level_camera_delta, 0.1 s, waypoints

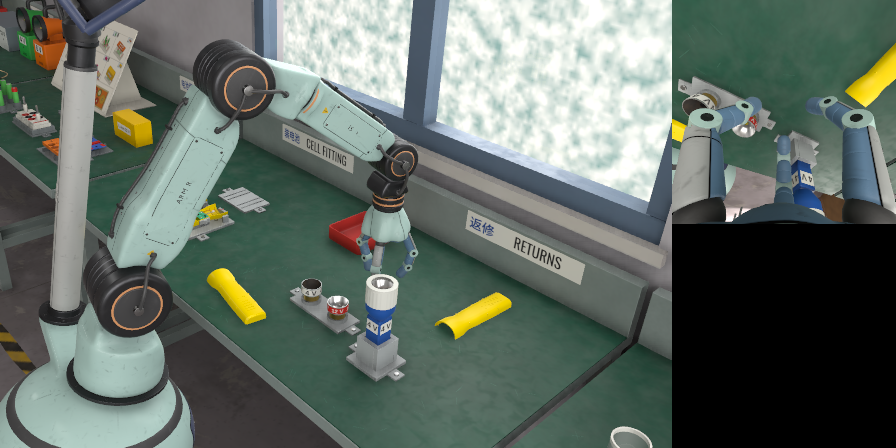R 121 766 1188, 0 100 0, 67 0 -74, 57, tips 0 -38 147, 31 18 147, -31 18 147. Base. Camera 866, 2 49 87, 100 -4 0

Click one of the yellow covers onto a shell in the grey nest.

R550500500499501501525t500489499i511506500m489506500 B500500500
